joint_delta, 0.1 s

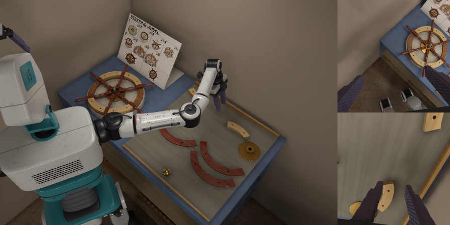R joints 85 108 -82 65 -107 97 -78, 118 -806 126, -25 -18 -95, 56 -83 1, 46. L joints 142 19 -85 66 -55 105 -131, 417 52 529, 27 -25 -93, -23 -95 19, 128. Torso joints 362. Base. Camera -639 -185 1311, 55 -24 -80, -39 -92 0

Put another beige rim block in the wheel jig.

R509498462401484465455500 L500499500498500501499500 B500500500
